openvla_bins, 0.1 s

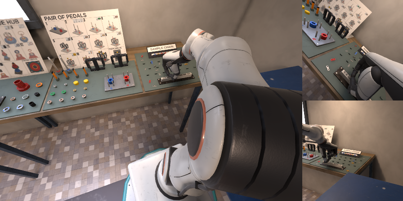R 107 -140 730, 5 58 81, -45 -72 54, 0, tips 24 56 154, 27 75 156, 9 61 96, -14 56 86, -30 55 78. Base. Camera 510, -1 -62 -78

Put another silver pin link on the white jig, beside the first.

128 128 127 129 126 125 0 128 128 128 128 128 128 128 128 128 128 128 128 128 127 128 128 128 128
